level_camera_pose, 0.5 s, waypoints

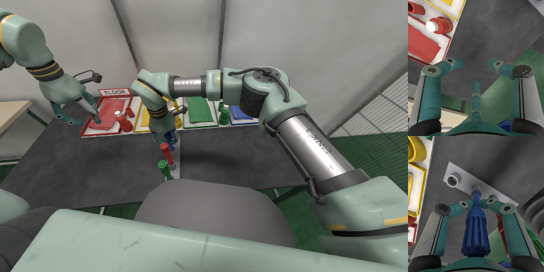R -142 446 324, 0 100 1, 10 1 -99, 12, tips 0 -15 146, 14 7 146, -10 6 146. L -394 333 339, 0 100 0, 91 0 -40, 53, tips 0 34 147, 30 -17 147, -30 -17 147. Base. Head 8 52. Camera 1383, 0 79 61, 100 0 0
R465612331500600501510501401012t500500500i500500500m500500500 L401583335500600500591500460053t500500500i500500500m500500500 B500500500 E500500

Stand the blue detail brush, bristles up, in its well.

R465601331500600501510501401001t500511494i485492491m515491490 L401583335500600500591500460054t500501500i500499500
